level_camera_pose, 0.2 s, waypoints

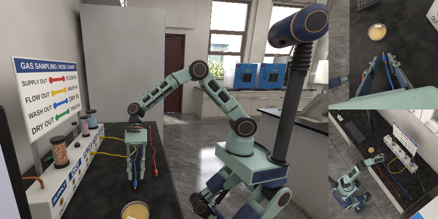R -108 413 540, 8 77 -63, -99 0 -13, 32. Base. Camera 456, 0 25 97, 100 -2 0
R473603385508577437401500487032 B500500500

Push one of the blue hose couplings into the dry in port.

R473605385508577437401500487032
